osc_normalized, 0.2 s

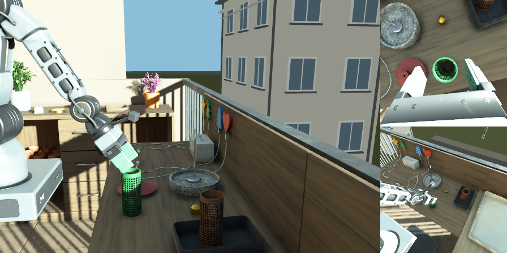R 424 -47 161, 59 -7 -80, -12 -99 0, 78. Camera 474 -942 456, 14 97 -22, 99 -14 1

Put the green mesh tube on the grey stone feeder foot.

[0.000, 0.000, 0.000, 0.000, 0.000, 0.000, -0.67]
